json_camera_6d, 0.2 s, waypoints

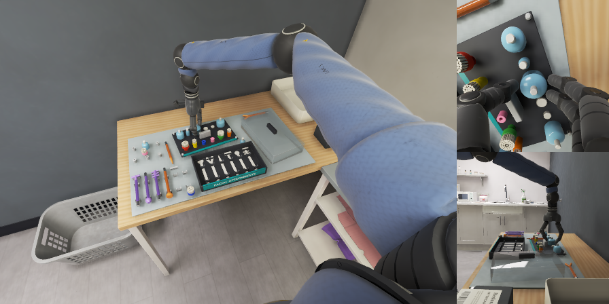R -162 -124 1089, -2 67 74, 0 -74 67, 49, tips 0 -36 177, 15 35 178, -15 36 179. Camera 767, 0 -68 -73
{"arm": {"position": [-0.162, -0.124, 1.089], "rotation": [-1.000, -0.012, -0.012, 0.001, -0.742, 0.670], "gripper": 0.049, "thumb": [0.000, -0.036, 0.177], "index": [0.015, 0.035, 0.178], "middle": [-0.015, 0.036, 0.179]}}

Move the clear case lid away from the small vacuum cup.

{"arm": {"position": [-0.162, -0.146, 1.066], "rotation": [-1.000, -0.013, -0.012, 0.001, -0.742, 0.670], "gripper": 0.050, "thumb": [0.000, -0.036, 0.177], "index": [0.015, 0.035, 0.178], "middle": [-0.015, 0.036, 0.179]}}
